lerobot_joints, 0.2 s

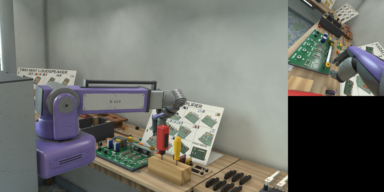R joints 16 86 51 38 -88 -93, 572 -27 149, -1 2 -100, 26 97 1, 20, tips 15 30 122, 24 64 123, 6 65 123, -9 32 78, -18 32 70. Torso joints 690. Base. Camera -558 -982 646, 72 67 -21, 69 -73 3
{"j1.pos": 15.6, "j2.pos": 85.5, "j3.pos": 50.6, "j4.pos": 37.7, "j5.pos": -87.6, "j6.pos": -92.8, "grip.pos": 21, "thumb_x.pos": 14.7, "thumb_y.pos": 29.9, "thumb_z.pos": 122.3, "index_x.pos": 24.1, "index_y.pos": 64.2, "index_z.pos": 123.0, "middle_x.pos": 6.4, "middle_y.pos": 65.1, "middle_z.pos": 122.8, "ring_x.pos": -8.7, "ring_y.pos": 31.7, "ring_z.pos": 78.3, "little_x.pos": -18.2, "little_y.pos": 32.3, "little_z.pos": 70.2, "t1.pos": 689.9, "forward.pos": 0.0, "left.pos": 0.0, "turn_left.pos": 0.0}

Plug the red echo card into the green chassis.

{"j1.pos": 16.8, "j2.pos": 85.4, "j3.pos": 33.8, "j4.pos": 37.5, "j5.pos": -76.7, "j6.pos": -79.9, "grip.pos": 9, "thumb_x.pos": 15.7, "thumb_y.pos": 40.9, "thumb_z.pos": 118.3, "index_x.pos": 23.1, "index_y.pos": 58.2, "index_z.pos": 122.0, "middle_x.pos": 6.4, "middle_y.pos": 59.1, "middle_z.pos": 120.8, "ring_x.pos": -8.7, "ring_y.pos": 30.6, "ring_z.pos": 75.3, "little_x.pos": -17.2, "little_y.pos": 32.3, "little_z.pos": 68.2, "t1.pos": 689.9, "forward.pos": -0.1, "left.pos": -0.2, "turn_left.pos": 0.0}
